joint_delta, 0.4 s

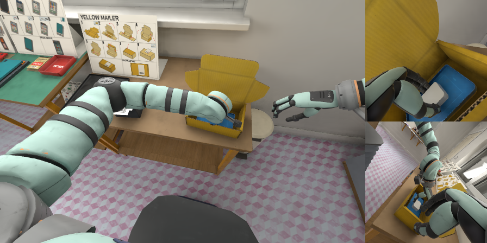R joints 57 79 -39 113 134 -65 -26, 479 -193 884, 3 17 -98, 17 97 17, 24, tips 12 21 104, 18 57 105, 3 58 105. L joints 83 31 -78 99 62 -94 115, 539 -16 748, 0 0 -100, -100 10 0, 32, tips 13 -15 105, 17 -60 105, 3 -60 105. Torso joints 149. Base. Head 14 45. Camera 200 19 1242, 49 18 -86, 24 -97 -6

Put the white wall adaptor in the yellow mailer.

R500501500501500500500500t500500500i500500500m500501501 L499500499499500500500508t500504500i500494500m500494500 B500500500 E499500
